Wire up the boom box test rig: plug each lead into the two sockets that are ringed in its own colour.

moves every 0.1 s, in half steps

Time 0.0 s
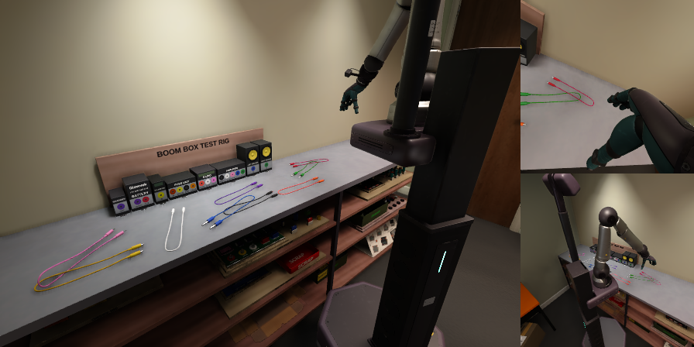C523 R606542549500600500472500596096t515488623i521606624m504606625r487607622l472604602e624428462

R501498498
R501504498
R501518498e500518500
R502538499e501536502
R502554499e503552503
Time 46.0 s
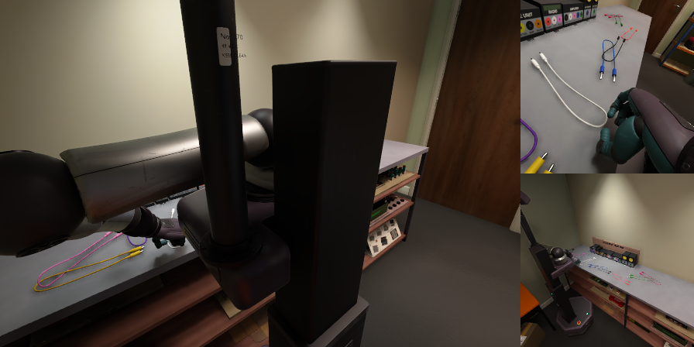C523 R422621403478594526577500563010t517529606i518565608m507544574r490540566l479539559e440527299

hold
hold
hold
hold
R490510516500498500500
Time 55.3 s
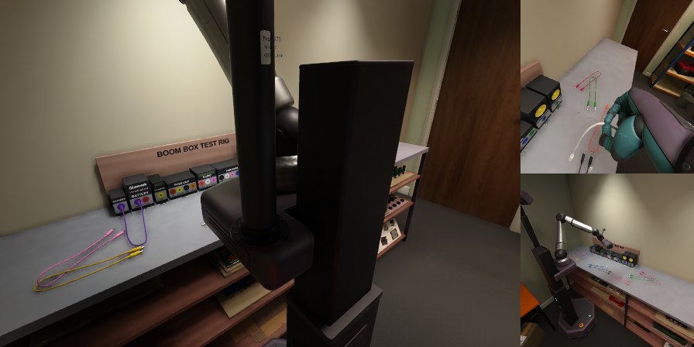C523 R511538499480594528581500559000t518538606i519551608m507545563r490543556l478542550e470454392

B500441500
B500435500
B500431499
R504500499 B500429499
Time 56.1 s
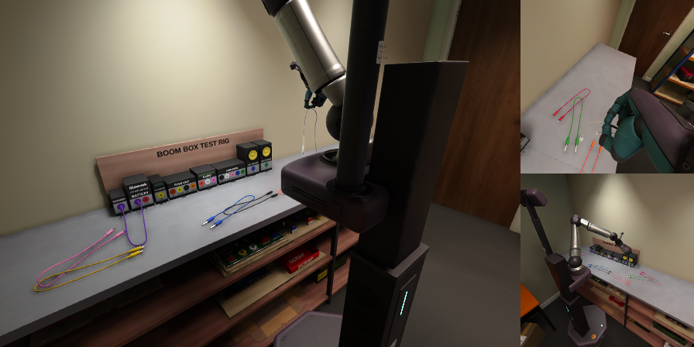C523 R557538532480594528581500558000t518538606i519551608m507545563r490543556l478542550e516454425

B501439500
B500446500
B500453500
B500461500
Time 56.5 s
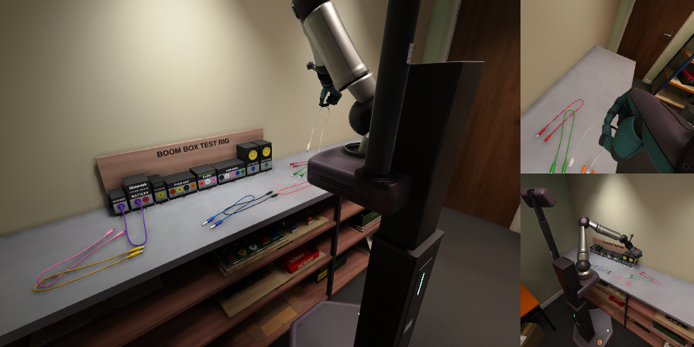C523 R576538546480594528581500559000t518538606i519551608m507545563r490543556l478542550e535454439

B500470500
B500480500
B500491500
hold
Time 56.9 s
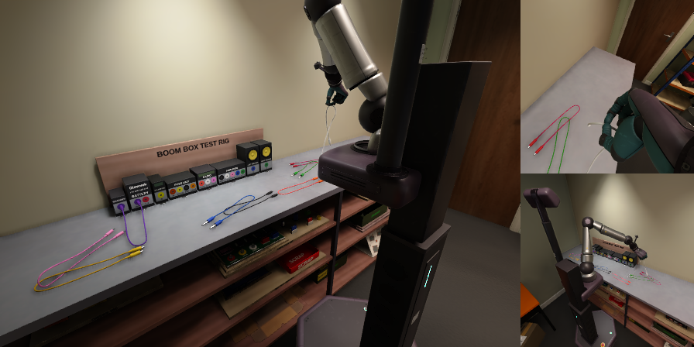C523 R584538552480594528581500559000t518538606i519551608m507545563r490543556l478542550e542454444

hold
hold
hold
hold
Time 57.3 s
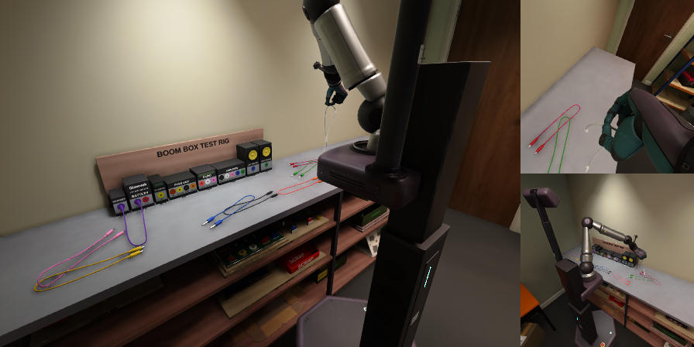C523 R583538551480594528581500558000t518538606i519551608m507545563r490543556l478542550e542454444

hold
hold
hold
R502516499
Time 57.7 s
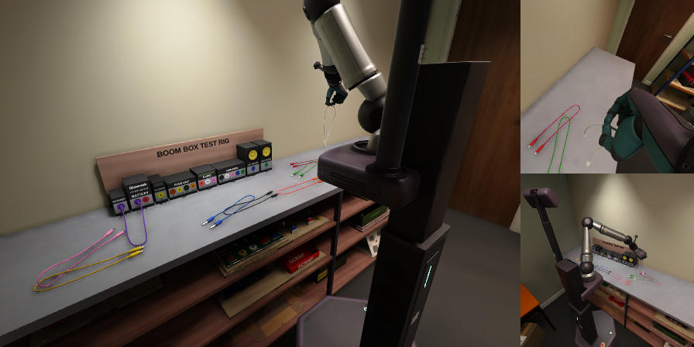C523 R583538551480594528581500558000t518538606i519551608m507545563r490543556l478542550e542454444

R504536501
R507568504
R514590508
R528600518
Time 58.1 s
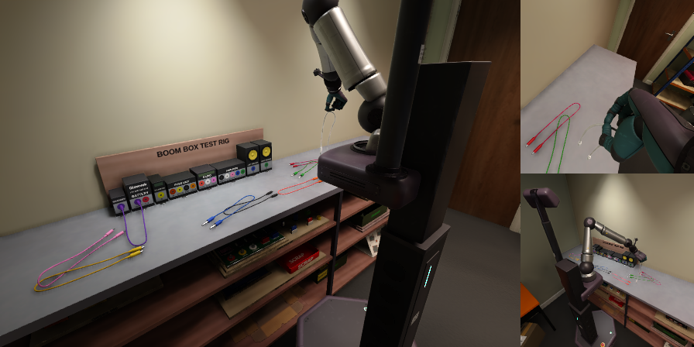C523 R584547552480594528581500559000t518538606i519551608m507545563r490543556l478542550e542456449

R546598529t501507496i502493495
R563588542t501508496i502492495
R575578551t501509495i502491494
R579574554t501510494i502490493
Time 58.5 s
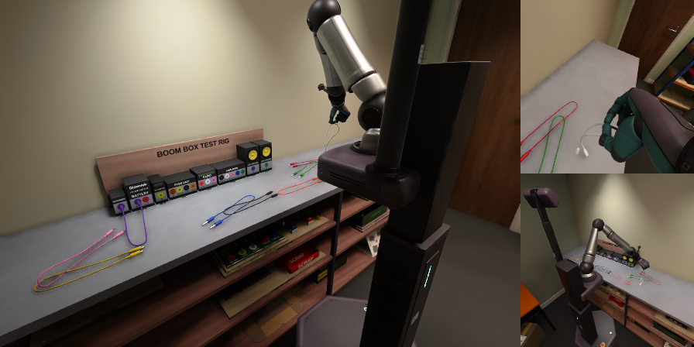C523 R592563558480594527581500559000t518538606i519551608m507545563r490543556l478542550e550459466

R579576554t501511494i502489492
R577580552t501512494
R576582549i502489492
R574584549
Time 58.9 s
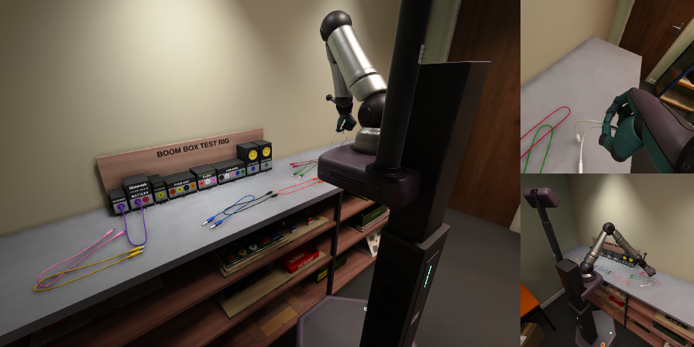C523 R605577568480594527581500559000t518538607i520551608m507545563r490543556l478542550e565465482

R570588546
R569590545t501512493
R567590545
R565588544
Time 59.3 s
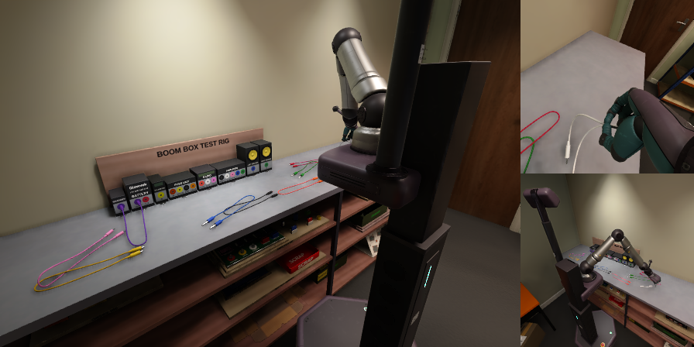C523 R617592576480594527581500559000t518538607i519551609m507545563r490543556l478542550e579476494

R563586542
R561584541
R562580539
R560576539
